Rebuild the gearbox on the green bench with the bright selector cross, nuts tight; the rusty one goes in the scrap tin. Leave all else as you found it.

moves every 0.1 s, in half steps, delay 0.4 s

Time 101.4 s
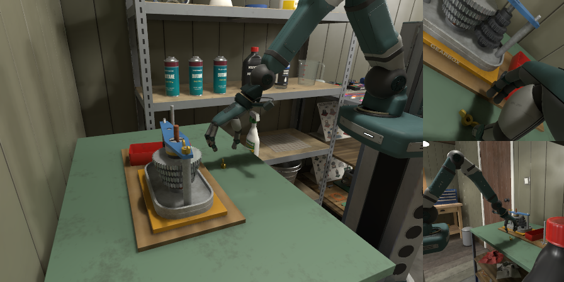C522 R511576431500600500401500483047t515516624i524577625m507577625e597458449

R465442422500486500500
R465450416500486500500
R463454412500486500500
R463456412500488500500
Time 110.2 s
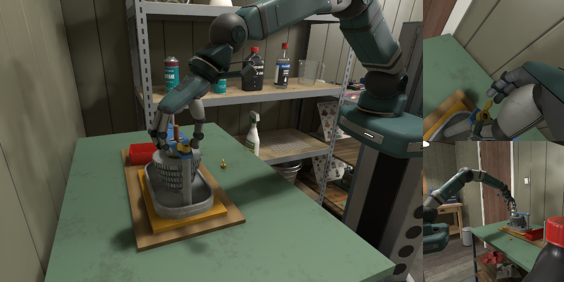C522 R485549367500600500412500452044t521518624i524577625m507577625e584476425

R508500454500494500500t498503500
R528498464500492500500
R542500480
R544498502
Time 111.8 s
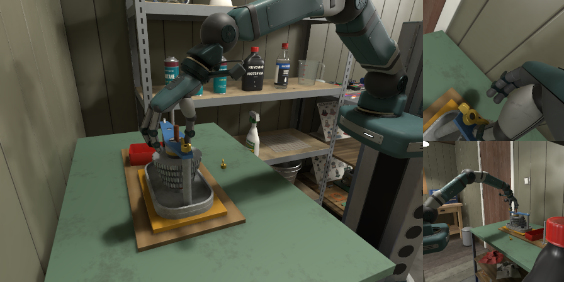C522 R481550368500600500411500454046t515516624i524577625m507577625e581479425

R506500498
hold
hold
Rt500504500i500496500m500496500
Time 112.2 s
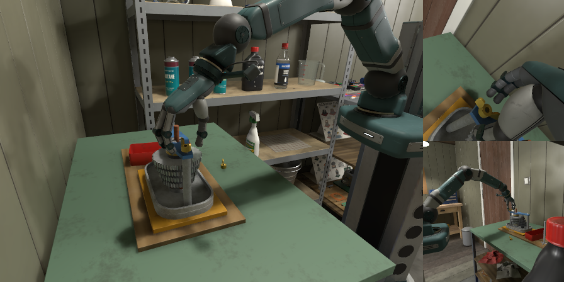C522 R488550367500600500413500451046t515516624i524577625m507577625e586474426

R500498500t500512500i500489500m500488500
Ri500489500
R500500500t500504500i500496500m500496500
R500502500t501504499i499498500m499498499
Rt500503500i500496500m500497500
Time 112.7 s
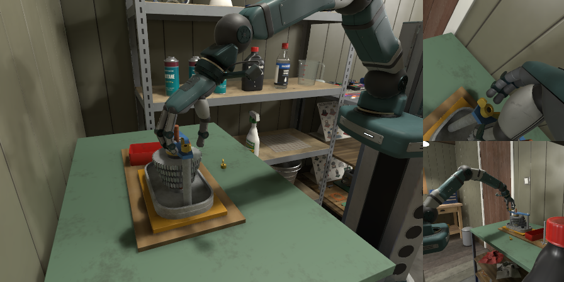C522 R488550367500600500413500451043t515518624i524576625m507575625e586473426

Rt500502500i500499500m500498500
Rt500506498i500497499m500496499
Rt500504500i500496500m500496500
Ri500497500
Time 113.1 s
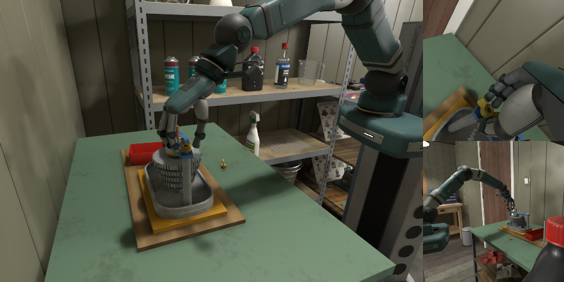C522 R488550367500600500413500451026t515527624i524568625m506567625e586474426

Ri500497501m500497501
Rt500502500i500496500m500496500
Rt500504500i500496500m499500500
Rt500499500i500495500m500501500
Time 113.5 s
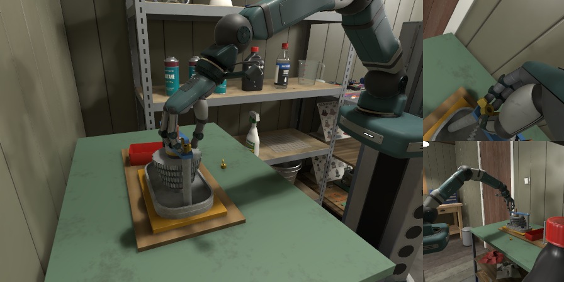C522 R488550367500600500413500451016t515532623i524563625m507563625e586474426

Rt500503499i499499499m500498499
Rt501508497i499496498m500495498
R502498500t501509497
R502488500t501507498i499497499m500496499
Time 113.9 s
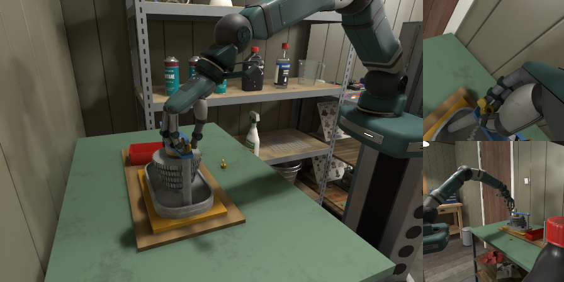C522 R488550367500600500413500451013t515532624i524560626m506561625e586474426

R502478500t500507498i499496499
R508466496500498500500
R518464492
R534492484500494500500
